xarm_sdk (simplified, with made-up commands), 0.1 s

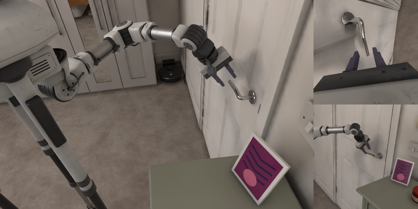R 683 -418 1012, 42 -39 -82, -63 52 -57, 40. Camera 24 -717 1523, 51 55 -66, 66 -74 -10
arm.set_servo_cartesian([682.8, -418.4, 1012.4, -145.1, -1.9, -130.7])
arm.set_gripper_position(312)

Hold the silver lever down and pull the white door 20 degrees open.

arm.set_servo_cartesian([699.4, -433.3, 982.4, -145.0, -2.0, -130.7])
